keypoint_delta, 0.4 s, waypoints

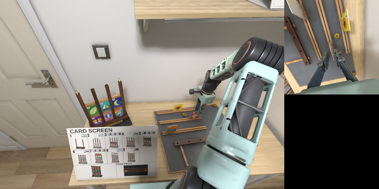R 362 721 547, 0 100 0, -14 0 99, 22. Base. Camera 829, 0 72 69, 100 0 0

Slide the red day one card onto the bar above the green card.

R500503500499500501499500501 B500500500
